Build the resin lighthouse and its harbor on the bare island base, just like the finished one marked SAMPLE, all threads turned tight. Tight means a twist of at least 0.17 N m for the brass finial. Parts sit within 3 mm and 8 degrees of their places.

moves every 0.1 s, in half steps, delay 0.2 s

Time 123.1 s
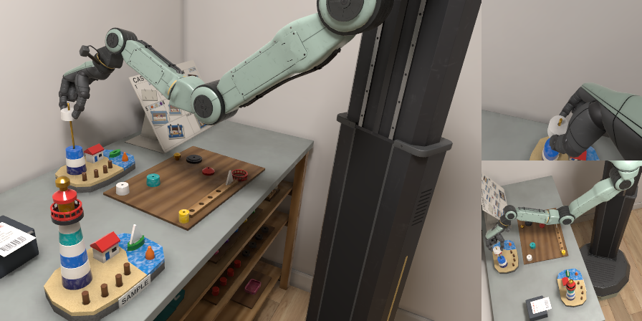C526 R381608535476592468420501560024t519525649i520582650m508554576r486551568e492580493

R500564500
R500558500
R500548500
R502536499
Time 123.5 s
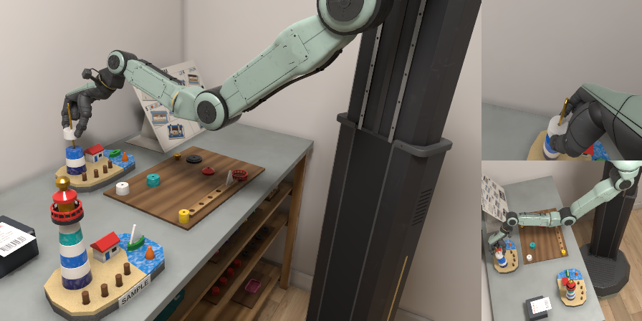C526 R381622535476592468420501560024t519525649i520582650m508554576r486551568e493582492

R502524499
R500516500
hold
hold
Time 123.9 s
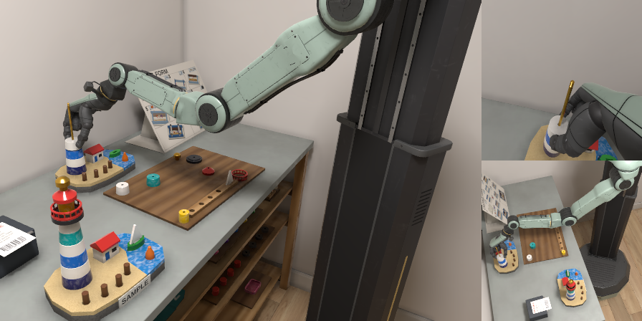C526 R381628535476591468420500561024t519525649i520582650m508554576r486551568e494583492

hold
R500502500t502516497i502486497
Rt500505499i500495499
Rt500499500i500501500
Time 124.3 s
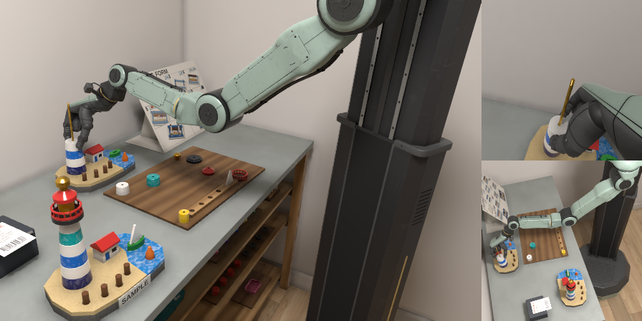C526 R381629535476592468420500561024t520525649i520582650m508554576r486551568e494583492

hold
Rt500499500
Ri500501500
Rt500497500i500503500
R502498499t500494500i500508500m500499504r500499503
R506484508t500491500i500511500m500500507r500499506
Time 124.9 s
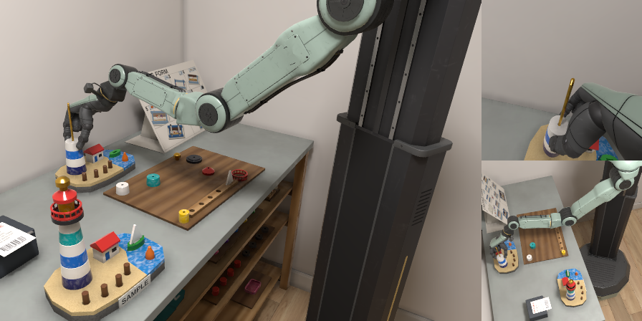C526 R381629535476592468420500561028t520523649i520585650m508554576r486551568e494583492

R516470519t500491500i500511500m500500507r500499506
R531466532i500508500m500500507r500499507
R547476538t500498500m500499506r500499506
R559494525m500499505
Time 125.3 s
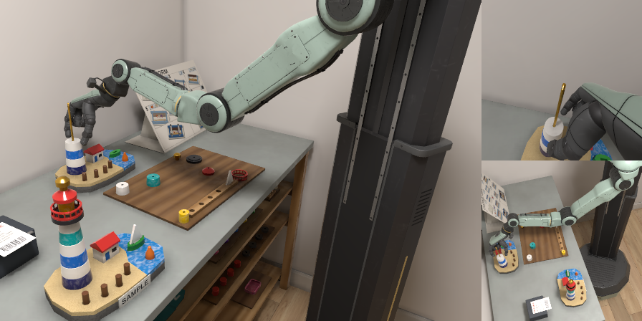C526 R385624539476592468421500561044t520513649i520598650m508553584r486550575e496584494

R568510503r500499502
R582524490
R592530485r500500501
R599532484
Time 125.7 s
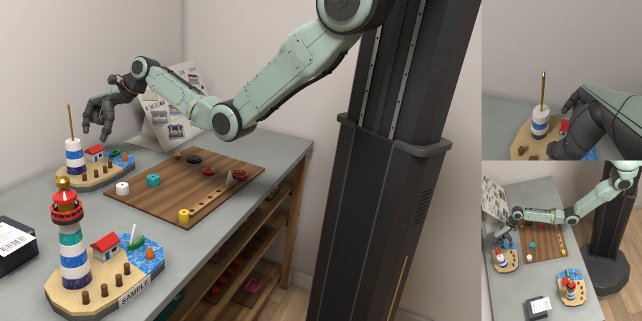C526 R398624542475592468421500561045t520512649i520600650m508552589r486548579e503589493

R599532484
R599534484
R597536485
R592534483
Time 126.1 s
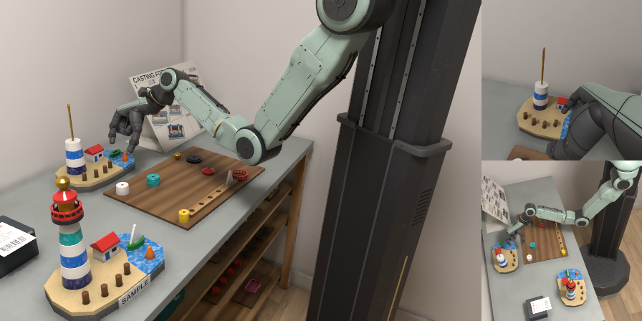C526 R420631538475592468421499561045t520512649i520600650m508552589r486549580e519602486

R585532484
R572532488
R556530491
R532528493
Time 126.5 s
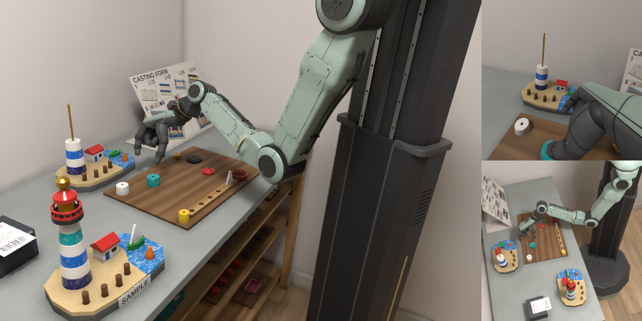C526 R439638535475592468421499561045t520512649i520600650m508552589r486549580e534609477

R513522498500498500500
R503514501
R500504500
hold
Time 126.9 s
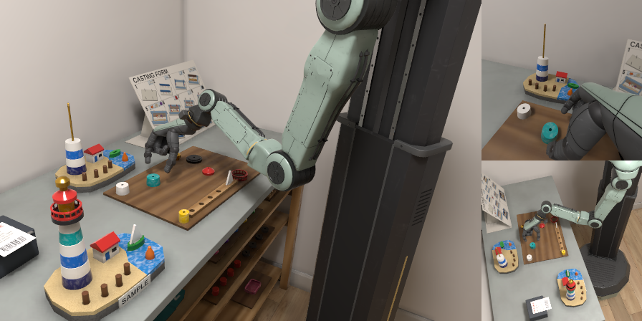C526 R446644534475591468420499560045t520512649i520600650m508552589r486549580e539611472

hold
R494512492t500504500i500497500
R486526485t500505500i500495500
R487534482t500505500
R491534486t500504500i500495500
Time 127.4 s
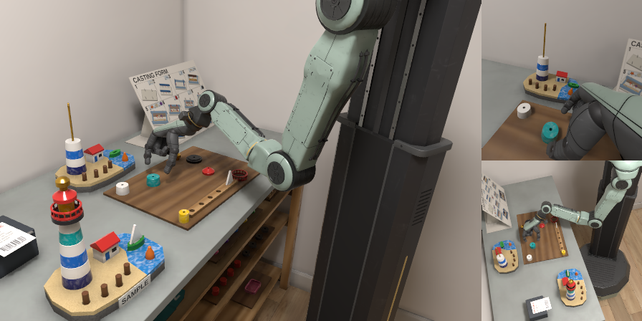C526 R445645533475591468420500560044t520513649i520599650m508552589r486549580e540611472

R497532493t500504500i500495500
R499524498498500501500t500504500i500495500
R500512500t500504500i500495500
Rt500504500i500495500
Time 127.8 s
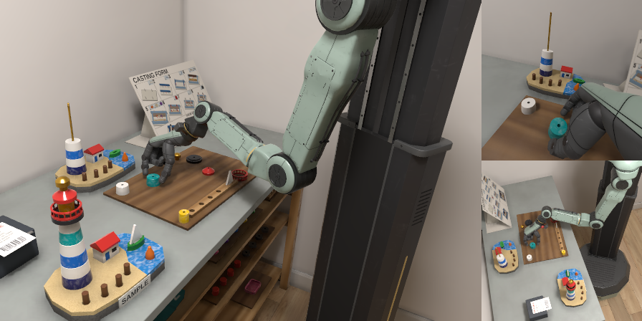C526 R443652530476591468420500560035t520519649i520593650m508552589r486549580e540612470

Rt500504500i500495500
Rt500504500i500495500
Rt500504500i500495500
Rt500505500i500494500
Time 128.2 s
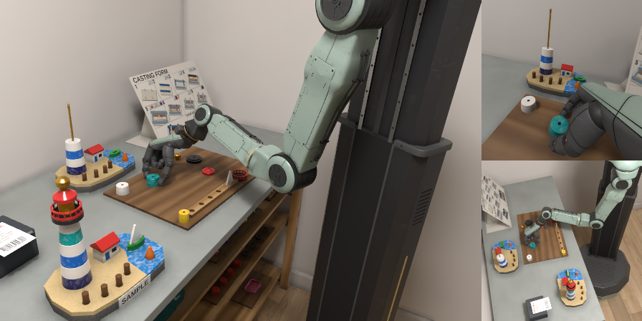C526 R443654531475591467420500560027t519524649i520587650m508552589r486549580e540612470

Rt500501500i500498500
Rt501507498i501492498m500500499r500500499
Rt501515497i502485496m500500496r500500496
Rt501520495i502481494
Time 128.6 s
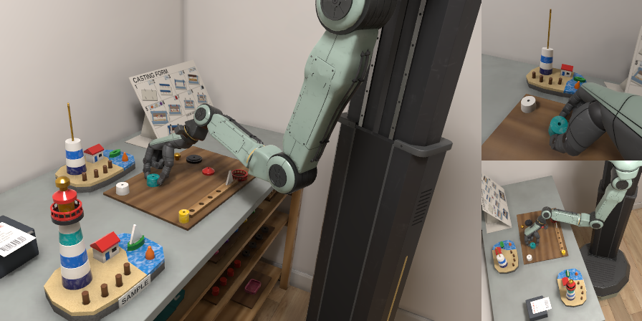C526 R443654531475591467420500560023t520526649i520583651m508552589r486549580e540612470

R500498500i502482495m500500496r500500496
R500492500t502520495i503481495m500500496r500500497
R500476500m500500496r500500497
R498458501m500500496r500501497
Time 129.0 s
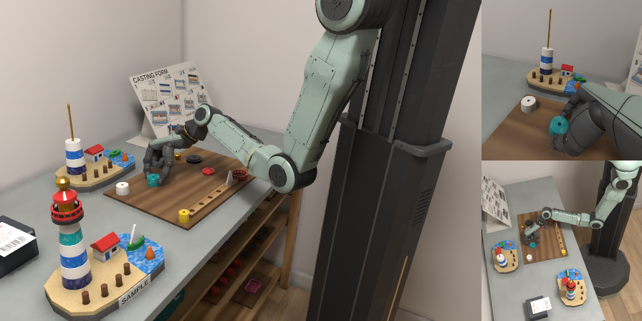C526 R443654530475591467420500560021t519527648i520581650m508552584r486549575e540612470

R494438501
R487424502t502519496m500500496r500501497
R469424504
R449428509500498500500m500501497r500501497
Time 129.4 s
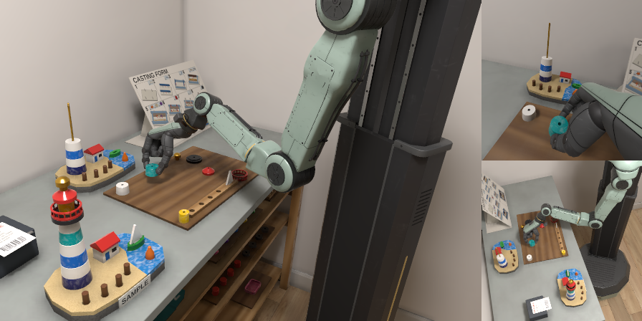C526 R442643531475591467420500560021t519528648i520582650m508553580r486550572e539612471

R438426510500496500500
R434426511
R432424510500496500500m500501499r500501499
R432424510
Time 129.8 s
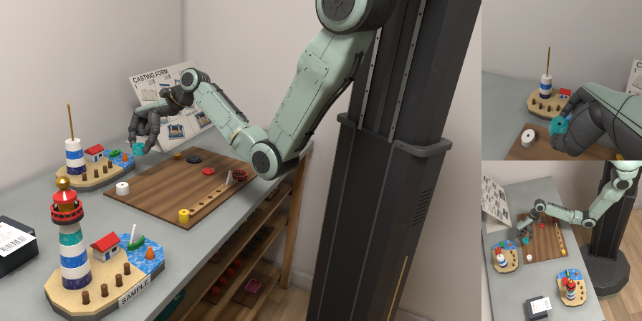C526 R430626532476591467419500559021t519528648i520582650m508553576r486551568e530608479

R432424510500498500500
R431426508500498500500
R429426509501498502500
R428428508501496502500
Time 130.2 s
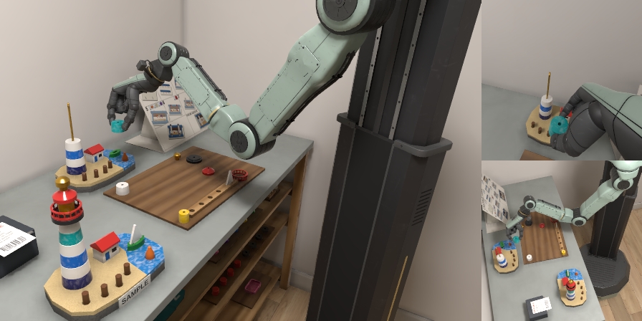C526 R415609535477591466418500557022t519528648i520582650m508554576r486552568e515599488

R426432507
R424436503500498500500
R425448496500498500500
R429464491501498502500
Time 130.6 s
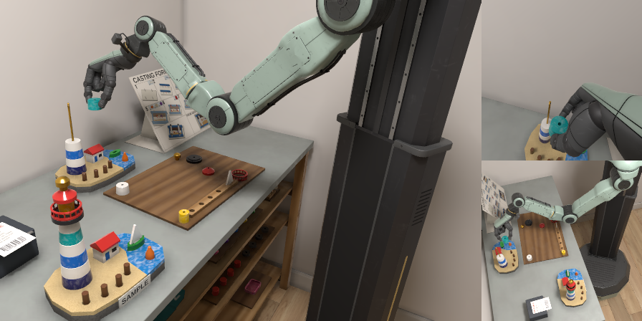C526 R398594536478591466416500555022t519528648i520582650m508554576r486552568e500586496

R440482491501498502500
R456498492501498502500
R476512496
R491520500
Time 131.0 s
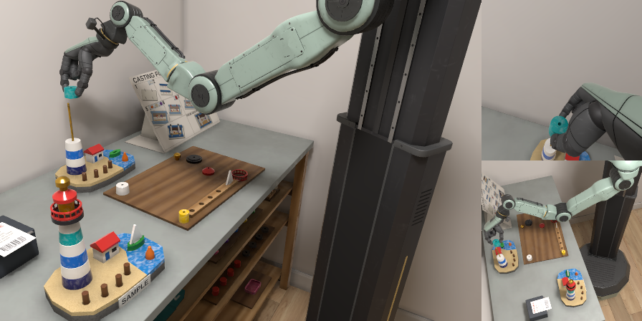C526 R384587535479591465415501553022t519528648i520582650m508554576r486552568e489574498

R499514498
hold
hold
hold
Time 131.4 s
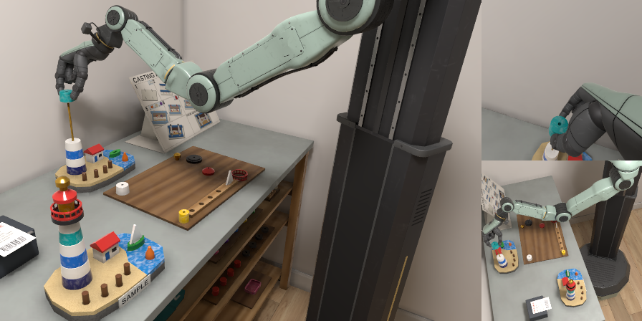C526 R382590534478591465415500553022t519528648i520582650m508554576r486552568e488573498

R499506503
R499512503t503520496
R500514500501500502500
R500516500
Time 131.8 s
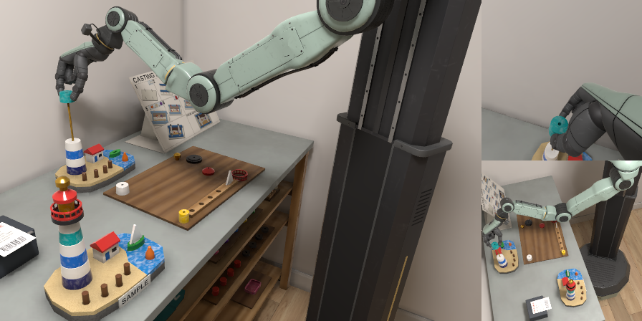C526 R381591535478591465415500553022t519528648i520582650m508554576r486552568e488573498

R500516500
R500520500
R500538500
R500556500
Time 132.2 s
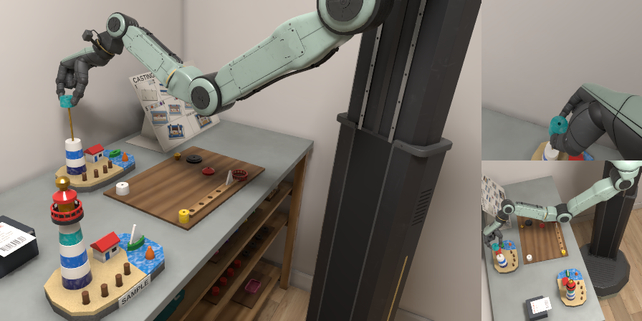C526 R381595535478591466415499553022t520528649i520582650m508554576r486552568e489575497

R500564500
R500564500
R500562500
R500560500
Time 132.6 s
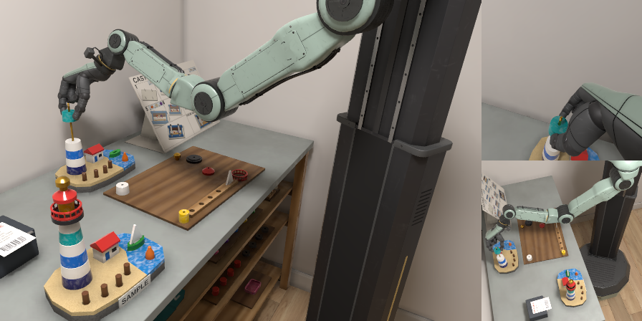C526 R381607535478591465415499553022t520527649i520581650m508554576r486552568e491577496

R500548500
R500536500
R500524500
R501516497
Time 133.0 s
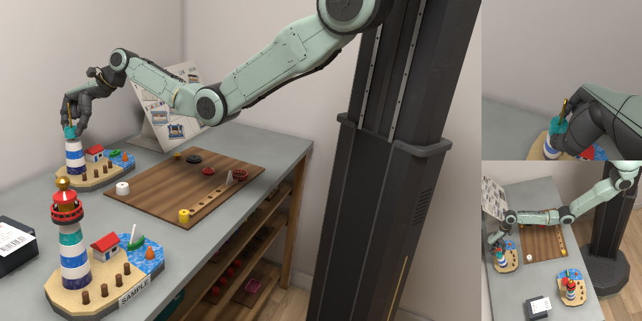C526 R381620535478591465415499553022t520527649i520581650m508554576r486552568e493580495

R499508498
R500502500
hold
hold
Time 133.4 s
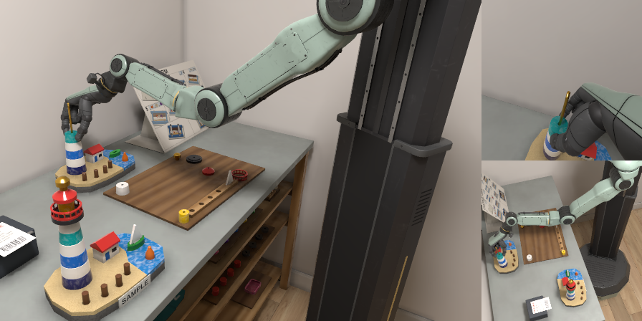C526 R381622535478591465415499553022t520527649i520581650m508554576r486552568e493581494

Rt502515497i502486497
R500502500t501505499i501495499
Rt500499500i500501500
hold
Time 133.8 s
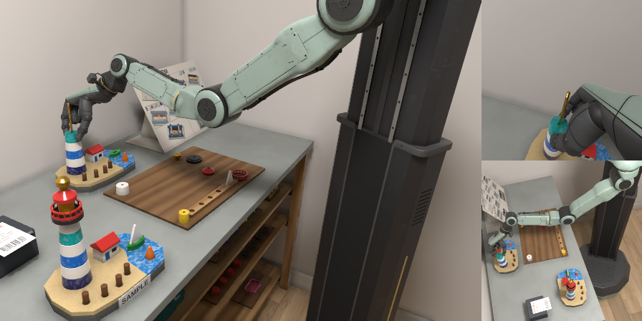C526 R381622535478591465415499553022t520527649i520582650m508554576r486552568e493581494

Rt500499500
Ri500501500
Rt500497500i500503500
R502498499t499494500i499508500m500499504r500499503
R505484506t499491500i499510500m500498508r500499506
R510472517t500491500i500510500m500498509r500499506
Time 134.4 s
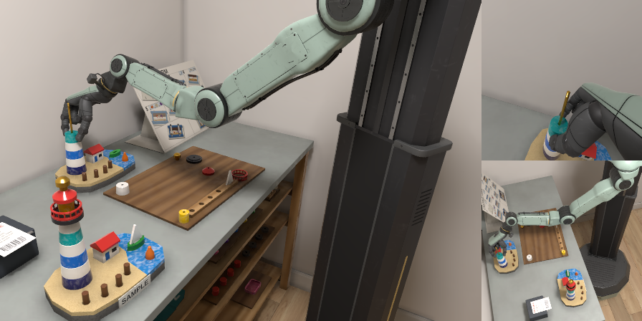C526 R381622535478591465415499553026t520524649i520585650m508554576r486552568e493581494

R522468532t500495500m500499508r500499506
R534476539m500500506r500499505
R542492527r500498505
R547512506499500498500
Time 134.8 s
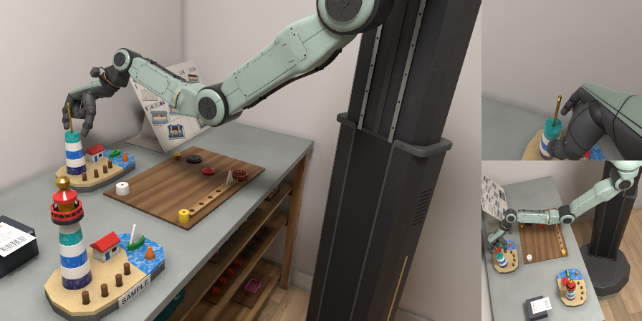C526 R384618538478591466415499553040t520515649i520596650m508552585r486550574e494580496

R558530486
R568542474m500500501
R573548463
R572546455500500500500
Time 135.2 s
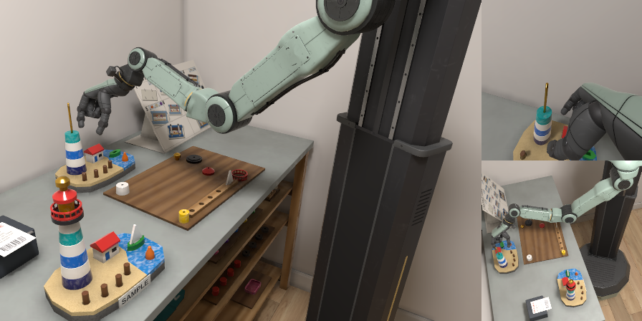C526 R397621540478591466415500553041t520514649i520597650m508552589r486548579e505590493

R569548449
R564548448
R559546447
R555542452
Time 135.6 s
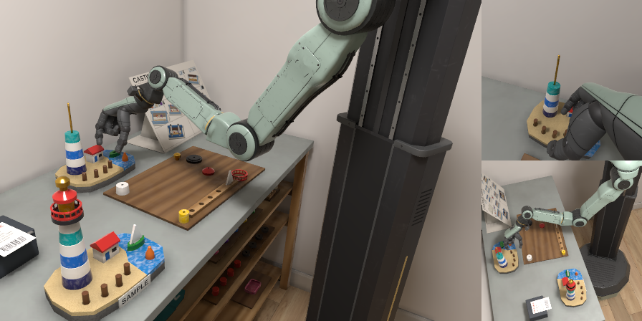C526 R413631530477591466416499554041t520514649i520597650m508552590r486548579e520603482

R544536461
R531532472499498498500
R516528483
R506524493
